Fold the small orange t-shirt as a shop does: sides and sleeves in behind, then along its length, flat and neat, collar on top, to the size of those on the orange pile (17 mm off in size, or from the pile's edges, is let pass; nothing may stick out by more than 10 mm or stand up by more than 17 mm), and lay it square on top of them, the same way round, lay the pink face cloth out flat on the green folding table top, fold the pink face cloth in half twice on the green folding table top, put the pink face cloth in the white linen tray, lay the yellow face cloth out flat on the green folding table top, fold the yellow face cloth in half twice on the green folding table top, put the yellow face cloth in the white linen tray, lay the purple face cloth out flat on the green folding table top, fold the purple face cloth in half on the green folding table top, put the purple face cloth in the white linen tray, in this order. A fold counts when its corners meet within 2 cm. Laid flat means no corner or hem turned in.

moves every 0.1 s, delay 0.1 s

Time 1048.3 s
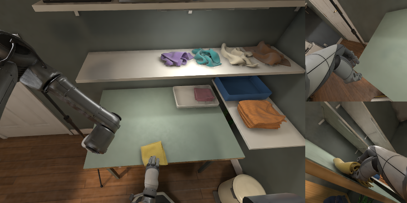C550 R499698308515556582510417555007t516534636i525556636m507558637r489553632e562648225 L435661311508600496589491455033t515474634i525425636m507425635r489425631e404547325

R500480506t503522493i497488495m499492496e509499502
R500477508t503522493e509499503
R500477509500500500500t503522493e508500502
R501477509t503521493e507500502
R501477510499500501500t503521493
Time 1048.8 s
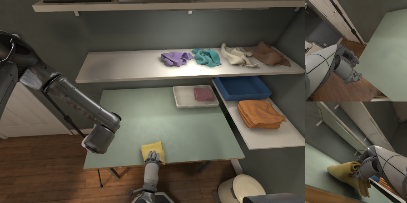C550 R499688312515556581510417555006t516535636i526557636m506558637r489553632e566647225 L435661311508600496589491455033t515474634i525425636m507425635r489425631e404547325

R501478511t503521493
R501478511499500500500t503521493
R501478512499500500500t503521493
R502479512t503522493
R503479513499500501500t503522493
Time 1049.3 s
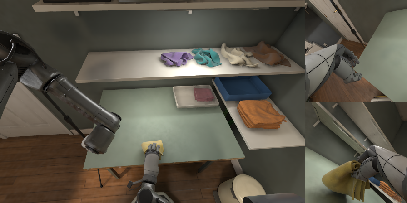C550 R499676319515559580511419558006t516535635i526557636m506558637r489553632e568647226 L435661311508600496589491455033t515474634i525425636m507425635r489425631e404547325

R503478513t503522493e503500509
R503478514499501500500t503522493e502501511
R504480515499501500500t503522494
R504482516t503522494
R505484516500501501500t503522493
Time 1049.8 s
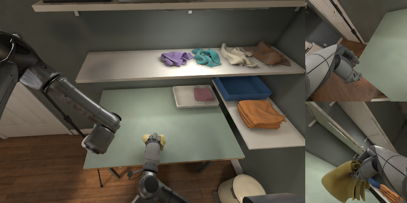C550 R500665327515561578512421560006t516535636i526556636m506558637r489553632e570648230 L435661311508600496589491455033t515474634i525425636m507425635r489425631e404547325

R506487516t503521493
R508488516500501500500t503521493
R511490517t503521493
R513491518500501500500t503522493
R513492518500502500500t503522493
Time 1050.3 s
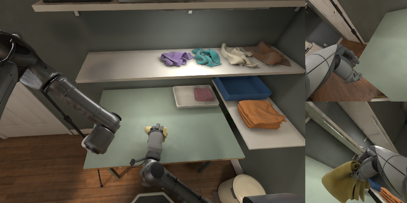C550 R504658336516561577513421560006t516535636i526557636m506558637r489553632e570648235 L435661311508600496589491455033t515474634i525425636m507425635r489425631e404547325

R512494516t503522493
R511497512t503522493
R509498509501501500500t503522493
R506498505t503522493
Rt503522493
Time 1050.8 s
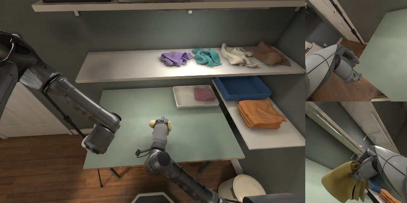C550 R510656345518561577514421560006t516535636i526557636m506558637r489553632e573647240 L435661310508600496589491455033t515474634i525425636m507425635r489425631e404547325

R501499500t503522493
Rt503522493
R500499499t503522493
Rt503522493 L500500499
Rt503522493e501504504 L500504499e500504500
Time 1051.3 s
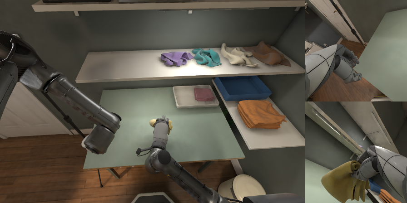C550 R511656346519561577514421559006t516535636i526557636m506558637r489553632e573647240 L435661310508600496589491455033t515474634i525425636m507425635r489425631e404547325

Rt503522493e501509504 L501508499e500509500
R501498499t503522493e500514503 L501512499e499513500
Rt503522493e499516503 L500515499e499515500
Rt503522493e499518504 L500516499e500517500
R500499499t503522493e498518504 L501516499e500517500
